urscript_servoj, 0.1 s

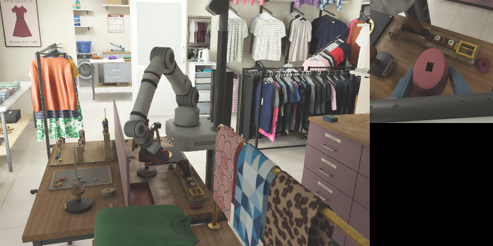R joints -52 48 94 13 77 18, 294 378 202, -55 -35 -76, -48 88 -6, 59. Torso joints 607. Base. Camera 565 1736 786, -26 -92 -29, -96 27 2
servoj([-0.9080, 0.8300, 1.6468, 0.2215, 1.3490, 0.3074])
rq_move(118)
set_torso([0.607])
set_base([0.000, 0.000, 0.0000])

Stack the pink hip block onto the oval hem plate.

servoj([-0.7997, 0.7330, 1.6413, 0.3175, 1.4119, 0.4309])
rq_move(140)
set_base([0.000, 0.000, 0.0001])
